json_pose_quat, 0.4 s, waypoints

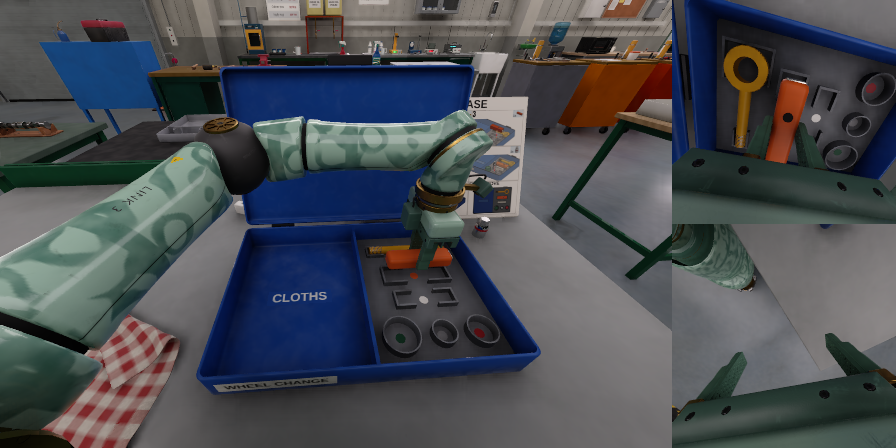R 390 -328 148, 1 0 -100, 98 18 1, 110. L 575 30 70, 0 0 -100, -88 -48 0, 32. Base. Head 25 39. Camera 221 36 400, 71 33 -62, 43 -90 0
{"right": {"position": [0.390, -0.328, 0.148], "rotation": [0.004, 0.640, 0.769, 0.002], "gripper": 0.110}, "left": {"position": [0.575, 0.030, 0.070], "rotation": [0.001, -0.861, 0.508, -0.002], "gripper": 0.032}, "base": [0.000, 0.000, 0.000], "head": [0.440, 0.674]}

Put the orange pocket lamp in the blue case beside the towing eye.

{"left": {"position": [0.574, 0.030, 0.060], "rotation": [0.001, -0.862, 0.507, -0.004], "gripper": 0.025}, "head": [0.438, 0.673]}
